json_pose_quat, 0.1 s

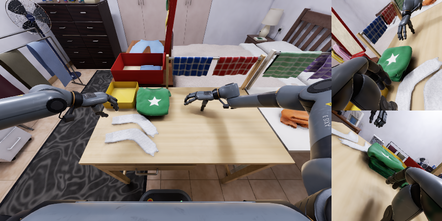R 617 -181 812, 7 34 -94, 21 91 35, 96, tips 17 -13 122, 29 106 123, 6 107 124, -18 108 121. L 473 266 931, 12 -13 -98, -70 70 -18, 35, tips 16 -21 124, 26 -72 125, 6 -72 125, -15 -73 121. Base. Head 0 50. Camera 125 2 1351, 64 0 -76, 0 -100 0
{"right": {"position": [0.617, -0.181, 0.812], "rotation": [0.017, 0.112, 0.978, 0.176], "gripper": 0.096, "thumb": [0.017, -0.013, 0.122], "index": [0.029, 0.106, 0.123], "middle": [0.006, 0.107, 0.124], "ring": [-0.018, 0.108, 0.121]}, "left": {"position": [0.473, 0.266, 0.931], "rotation": [0.033, -0.381, 0.920, -0.083], "gripper": 0.035, "thumb": [0.016, -0.021, 0.124], "index": [0.026, -0.072, 0.125], "middle": [0.006, -0.072, 0.125], "ring": [-0.015, -0.073, 0.121]}, "base": [0.000, 0.000, 0.000], "head": [-0.001, 0.872]}

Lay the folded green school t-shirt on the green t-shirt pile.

{"right": {"position": [0.611, -0.182, 0.816], "rotation": [0.020, 0.121, 0.979, 0.162], "thumb": [0.004, -0.028, 0.113]}, "left": {"position": [0.475, 0.265, 0.931], "rotation": [0.032, -0.381, 0.920, -0.082], "gripper": 0.036, "index": [0.026, -0.073, 0.125], "middle": [0.006, -0.073, 0.125]}}
